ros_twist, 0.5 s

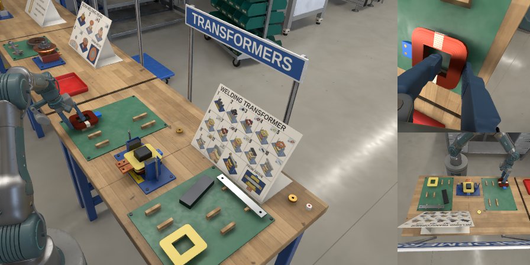R 351 567 25, 26 1 -97, -97 -5 -26, 45. Base. Camera 124 -666 929, 48 61 -63, 81 -59 4

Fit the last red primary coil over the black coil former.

twist: {linear: {x: 0.000, y: 0.001, z: 0.001}, angular: {x: 0.01, y: -0.01, z: 0.00}}
gripper: {position: 0.000}
cmd_vel: {linear: {x: 0.000, y: 0.000}, angular: {z: 0.000}}
